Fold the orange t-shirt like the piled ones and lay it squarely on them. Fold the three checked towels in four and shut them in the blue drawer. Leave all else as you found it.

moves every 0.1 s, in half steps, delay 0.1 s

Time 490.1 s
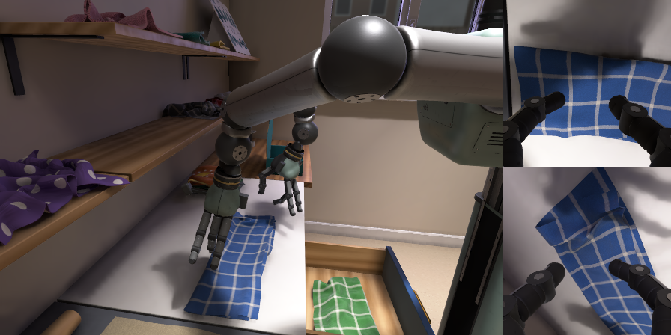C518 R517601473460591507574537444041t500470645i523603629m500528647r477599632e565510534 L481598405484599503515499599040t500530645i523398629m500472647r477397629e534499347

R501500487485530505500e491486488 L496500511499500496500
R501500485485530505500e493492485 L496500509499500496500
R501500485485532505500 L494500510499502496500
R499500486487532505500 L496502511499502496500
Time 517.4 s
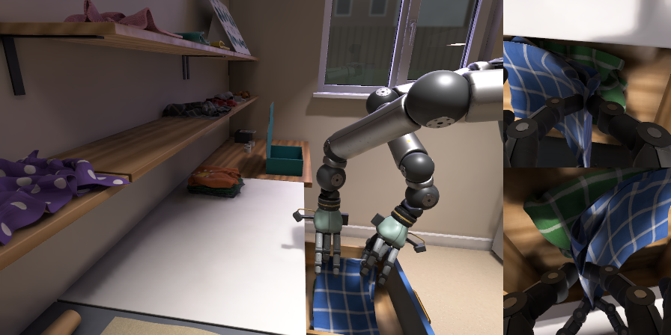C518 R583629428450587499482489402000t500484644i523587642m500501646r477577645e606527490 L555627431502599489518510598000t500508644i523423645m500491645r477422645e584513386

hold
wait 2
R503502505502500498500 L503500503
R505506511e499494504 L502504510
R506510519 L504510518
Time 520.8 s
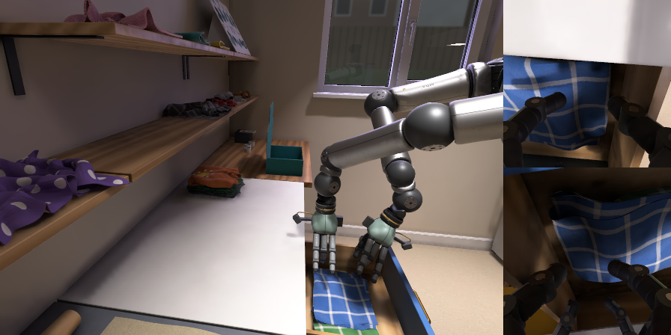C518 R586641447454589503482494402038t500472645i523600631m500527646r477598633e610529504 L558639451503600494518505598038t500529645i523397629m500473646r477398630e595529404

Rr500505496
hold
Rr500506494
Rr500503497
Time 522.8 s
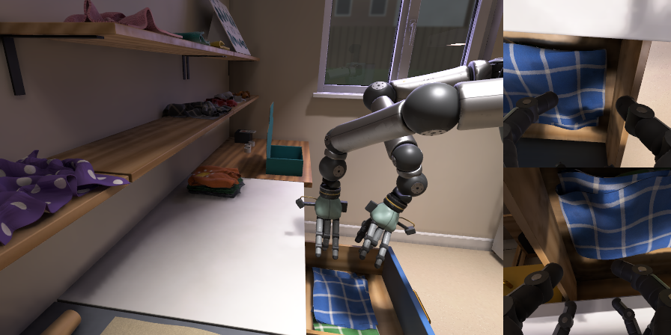C518 R587626448454589507482498402045t500468645i523602629m500530646r477600631e608522504 L559624450500600498518502598054t500537645i523397629m500465646r477398630e587518393

R503424516513486505500e490444494 L498422490509490514500
R503424524516482507500e490422490 L493422485510486518500
R504426530516480507500e495412495 L488422482510486518500
R502428536516478509500e499404496 L486426483509484521500
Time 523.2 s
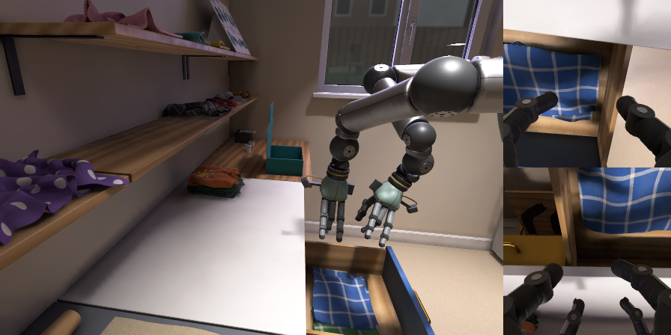C518 R587610452450586510493507401045t500468645i523602629m500530646r477600631e606509503 L557607448488599504511497599054t500537645i523397629m500465646r477398630e582508381

R501430541516478509500e508412507 L482430485509484521500
R500434537518478506500e514430515 L483434489511486520500
R497438533518478506500e516442517 L484438493511486520500
R492444528522478507500e513430493 L485446499512486518500
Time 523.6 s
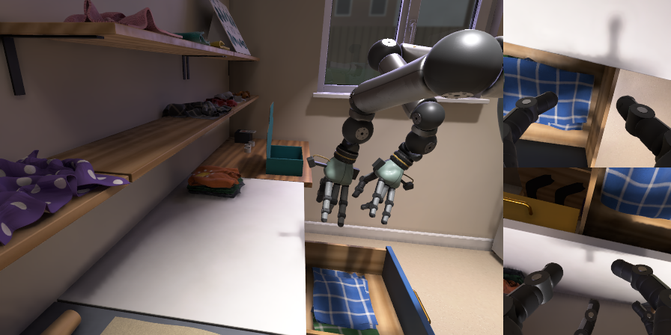C518 R586595460443582511509519402045t500468645i523602629m500530646r477600631e607490504 L553592445472596509500491600054t500537645i523397629m500465646r477398630e581499371

R485446526524478507500e513432485 L484448503516488517500
R478450523526476507500e515448495 L484452503518488515500
R473452524526476509500 L482454504518488515500
R467454528526476509500 L483456506518490515500
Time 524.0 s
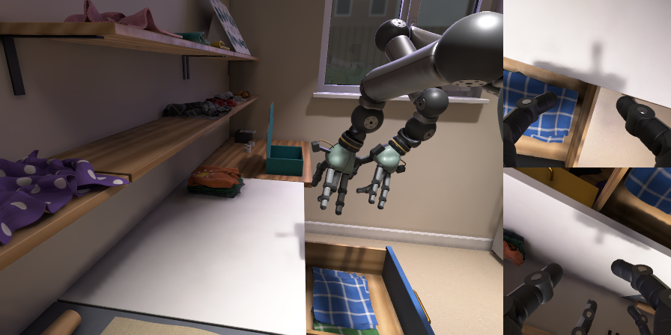C518 R582583466437576514524537410045t500468645i523602629m500530646r477600631e610476503 L549581446459590517493479597054t500537645i523397629m500465646r477398630e581494365

R465454526526476507500 L483458508518490517500
R463456527526476509500 L483460508518488517500
R460458525526478509500e520490536 L483462506518488517500
R459456525526476509500 L481460506518488517500
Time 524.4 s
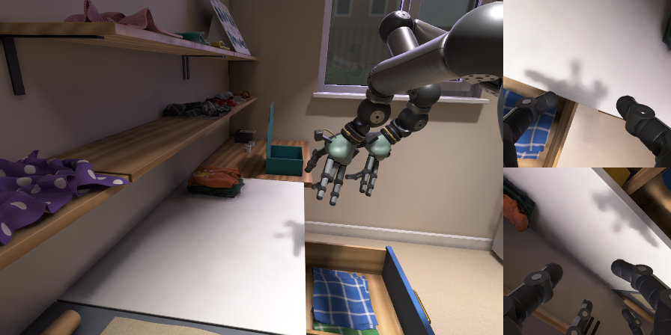C518 R573574472430569516537555425045t500468645i523602629m500530646r477600631e615470508 L544572447447581524488465593054t500537645i523397629m500465646r477398630e581492361

R460456525526476507500 L481460508518490515500
R462458525526476507500e531492548 L483462508516490515500
R464456522526476509500e530514561 L483462506516488515500
R466456524526478509500 L483460506519490514500
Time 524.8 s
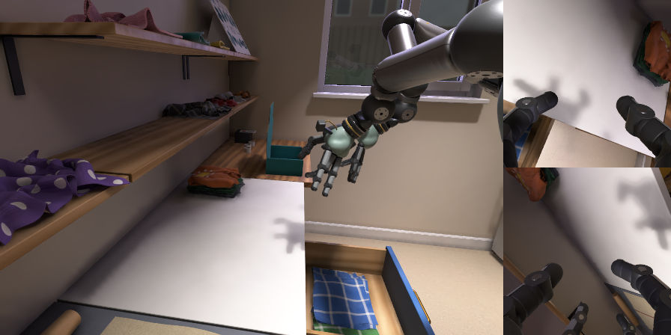C518 R564564478423562516546570445045t500468645i523602629m500530646r477600631e621467518 L539564449436571528485452587054t500537645i523397629m500465646r477398630e581491358

R469456525530480506500 L483460506521494512500
R468456523532482505500e523504532 L484460501521496510500
R469454519532484505500e519510533 L484458501521496510500
R470456523531484503500 L482460504521496510500
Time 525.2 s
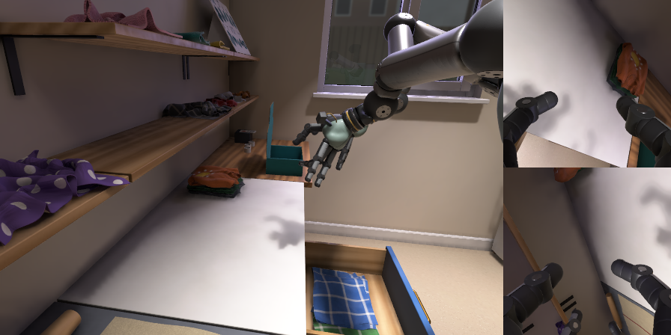C518 R556555483418555517549582470045t500468645i523602629m500530646r477600631e627468527 L535555450429561535486438578054t500537645i523397629m500465646r477398630e582491354

R470456523531484503500 L483460506521496510500
R470458523532484505500 L485460505521496510500
R470456523532484505500 L484460503523496509500
R470456523532484505500e524500525 L484462503523496509500
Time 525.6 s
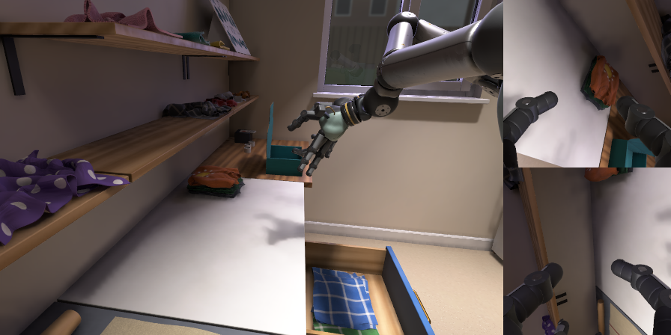C518 R549546489414548519548588496045t500468645i523602629m500530646r477600631e631466531 L531546452423549541489426567054t500537645i523397629m500465646r477398630e582491348

R470454523532482505500e526514533 L484462503523496509500
R470456523531484503500e526520535 L484462503520498508500
R472458522531484503500e525514529 L485462505520498508500
R474460520529484504500e524514527 L484464503521496510500
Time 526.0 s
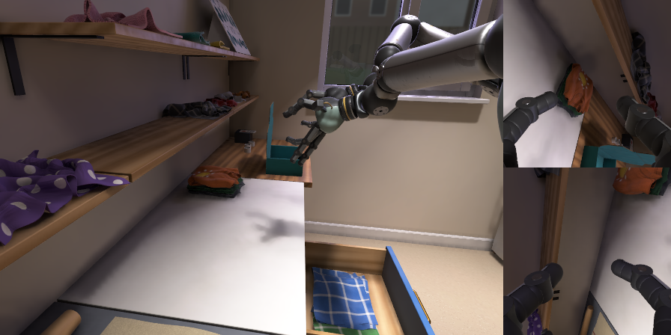C518 R541536494411541519545587523045t500468645i523602629m500530646r477600631e637468538 L527538453420537547492416554054t500537645i523397629m500465646r477398630e583492343

R477464517526486505500e522516526 L488470503518496508500
R485474514521490504500e516514519 L492476502513498505500
R488478509515492503500 L494480501509500504500
R495486503509496502500 L498488498505500503500
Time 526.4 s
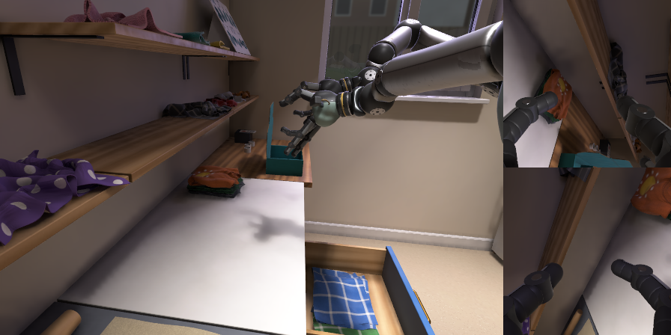C518 R536530498408535518540582541045t500468645i523602629m500530646r477600631e642470543 L524532455417527549496410543054t500537645i523397629m500465646r477398630e584492341

L500494498502500502500
hold
hold
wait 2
R503500497 L504498499
